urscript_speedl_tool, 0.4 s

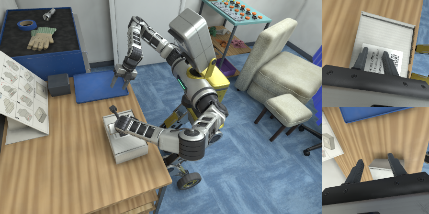R -158 725 802, -41 89 -19, 81 46 36, 60. L -127 802 584, -23 82 52, 91 0 41, 36. Base. Camera 902, 8 73 68, 99 -10 0

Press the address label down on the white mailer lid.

speedl(in_tool([0.035, -0.011, -0.003, -0.08, 0.00, 0.00]), a=5) # right
rq_move(116) # right
speedl(in_tool([-0.004, 0.001, 0.021, 0.00, 0.00, 0.00]), a=5) # left
rq_move(171) # left
set_base([0.000, 0.000, 0.000])
